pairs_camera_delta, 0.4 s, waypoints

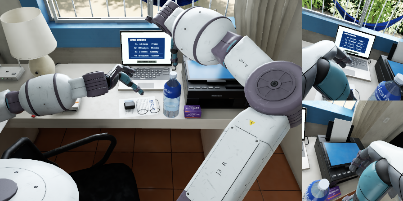R 132 -181 1000, 2 72 69, 72 -49 49, 66, tips 21 15 153, 33 101 154, 9 101 154. L -70 -86 1062, 70 30 65, 32 68 -66, 119, tips 22 14 152, 30 -130 154, 6 -130 154. Camera 948, -2 -72 -69

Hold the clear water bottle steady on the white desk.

R: position x=-32 y=+2 z=+66 rotation rx=+0.1 ry=+7.2 rz=+6.6 grip=+1 thumb thumb_x=+0 thumb_y=-1 thumb_z=+0 index index_x=+0 index_y=+0 index_z=+0 middle middle_x=+0 middle_y=+0 middle_z=+0 | L: position x=+60 y=+35 z=+57 rotation rx=+3.0 ry=+5.9 rz=-13.3
